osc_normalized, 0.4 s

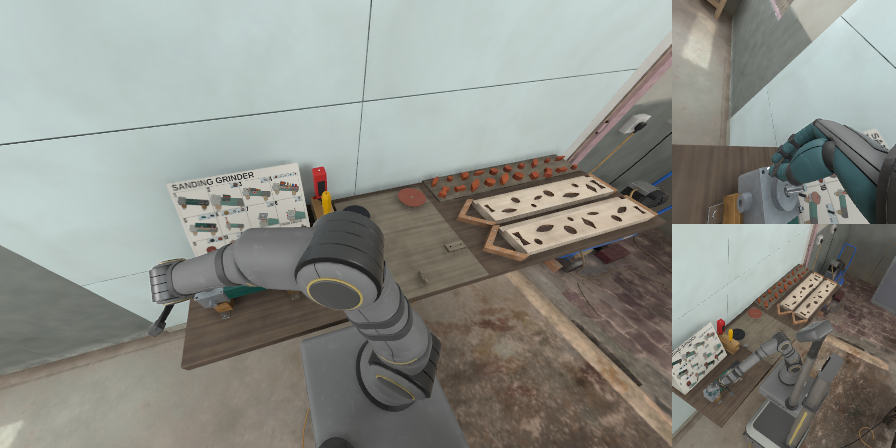R 333 432 139, 8 -4 -100, 71 71 3, 1, tips 13 32 105, 18 46 105, 3 45 106. Base. Camera 14 139 675, 63 -17 -76, -27 -96 0

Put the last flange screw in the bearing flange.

[0.005, -0.007, 0.000, 0.000, 0.000, 0.000, 1.00, 0.000, 0.000, 0.000, 0.000, 0.000, 0.000, 0.000, 0.000, 0.000, 0.000, 0.000, 0.000]
